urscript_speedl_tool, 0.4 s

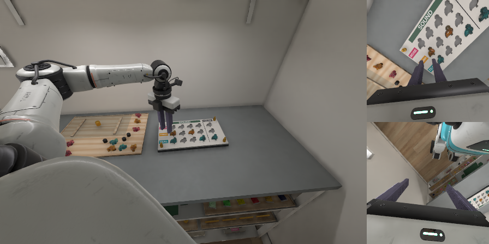R 321 102 -81, 0 100 0, -73 0 68, 128. L -78 418 470, 0 100 0, 82 0 -58, 29. Base. Head 43 39. Camera 485, 0 63 78, 100 0 0

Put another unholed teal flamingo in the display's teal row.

speedl(in_tool([0.000, 0.000, 0.000, 0.00, 0.00, 0.00]), a=5) # right
rq_move(0) # right
speedl(in_tool([-0.199, -0.147, -0.021, -0.01, 0.00, 0.14]), a=5) # left
rq_move(189) # left
set_base([0.000, 0.000, 0.000])
set_head([0.00, 0.00])
